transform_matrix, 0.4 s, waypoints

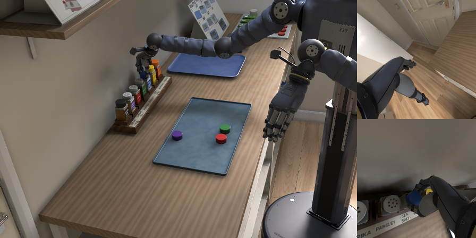R 336 -818 997, 1 -2 -100, -19 -98 2, 36, tips 14 22 124, 23 74 125, 5 73 124, -10 43 56, -22 42 51. L 564 88 1205, 0 0 -100, -100 0 0, 96, tips 15 12 123, 21 -106 124, 4 -106 125, -13 -107 122, -28 -104 102. Base. Camera 1422 618 1882, -56 -63 -54, -71 70 -7
right matrix: 0.982 -0.188 0.007 0.336 -0.188 -0.982 -0.017 -0.818 0.010 0.015 -1.000 0.997; gripper: 0.036; thumb: 0.014 0.022 0.124; index: 0.023 0.074 0.125; middle: 0.005 0.073 0.124; ring: -0.010 0.043 0.056; little: -0.022 0.042 0.051
left matrix: 0.001 -1.000 0.000 0.564 -1.000 -0.001 -0.004 0.088 0.004 0.000 -1.000 1.205; gripper: 0.096; thumb: 0.015 0.012 0.123; index: 0.021 -0.106 0.124; middle: 0.004 -0.106 0.125; ring: -0.013 -0.107 0.122; little: -0.028 -0.104 0.102
base: 0.000 0.000 0.000

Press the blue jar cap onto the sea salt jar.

right matrix: 0.982 -0.188 0.003 0.336 -0.188 -0.982 0.002 -0.818 0.003 -0.003 -1.000 0.997; gripper: 0.037; thumb: 0.014 0.020 0.124; index: 0.024 0.075 0.125; middle: 0.005 0.075 0.124; ring: -0.010 0.043 0.055; little: -0.021 0.041 0.051
left matrix: 0.001 -1.000 -0.001 0.565 -1.000 -0.001 0.000 0.084 0.000 0.001 -1.000 1.205
